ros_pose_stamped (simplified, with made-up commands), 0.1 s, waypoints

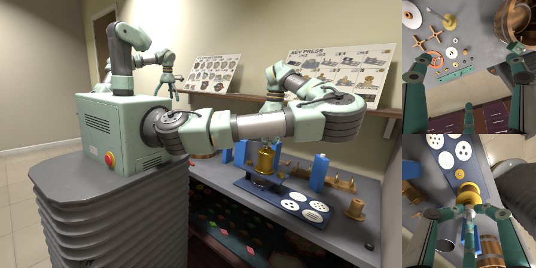R 377 -364 1002, 0 1 -100, -44 90 1, 20, tips 0 -18 145, 15 10 146, -14 10 145. L 501 309 1094, 0 0 -100, 0 -100 0, 142, tips 0 82 147, 71 -41 147, -71 -41 147. Base. Camera -304 -548 1213, 77 57 -28, 60 -80 4
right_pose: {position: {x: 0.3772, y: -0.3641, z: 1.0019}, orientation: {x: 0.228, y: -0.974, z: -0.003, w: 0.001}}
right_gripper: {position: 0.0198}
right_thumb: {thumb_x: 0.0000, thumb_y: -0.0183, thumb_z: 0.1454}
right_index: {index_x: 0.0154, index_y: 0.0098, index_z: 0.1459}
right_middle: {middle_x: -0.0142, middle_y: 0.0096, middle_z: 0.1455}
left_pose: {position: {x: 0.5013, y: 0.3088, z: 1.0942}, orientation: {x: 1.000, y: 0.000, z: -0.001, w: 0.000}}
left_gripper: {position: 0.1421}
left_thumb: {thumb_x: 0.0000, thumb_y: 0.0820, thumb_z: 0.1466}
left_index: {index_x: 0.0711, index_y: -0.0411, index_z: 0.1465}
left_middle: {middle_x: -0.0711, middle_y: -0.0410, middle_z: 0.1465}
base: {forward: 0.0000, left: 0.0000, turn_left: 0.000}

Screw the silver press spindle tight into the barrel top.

right_pose: {position: {x: 0.3774, y: -0.3654, z: 0.9981}, orientation: {x: -0.306, y: -0.952, z: -0.001, w: 0.002}}
right_gripper: {position: 0.0059}
right_thumb: {thumb_x: 0.0000, thumb_y: -0.0081, thumb_z: 0.1410}
right_index: {index_x: 0.0011, index_y: 0.0005, index_z: 0.1382}
right_middle: {middle_x: -0.0009, middle_y: 0.0008, middle_z: 0.1376}
left_pose: {position: {x: 0.5015, y: 0.3082, z: 1.0943}, orientation: {x: 1.000, y: 0.000, z: -0.001, w: 0.000}}
base: {forward: 0.0001, left: -0.0006, turn_left: -0.001}
